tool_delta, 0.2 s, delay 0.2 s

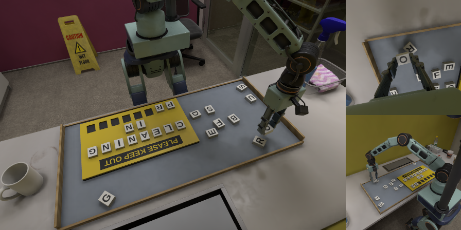R 330 567 442, 0 100 -1, -90 0 -43, 41. Base. Camera 1400, -3 74 67, 100 4 0

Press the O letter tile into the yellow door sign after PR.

R422584496500498459489 B500500500
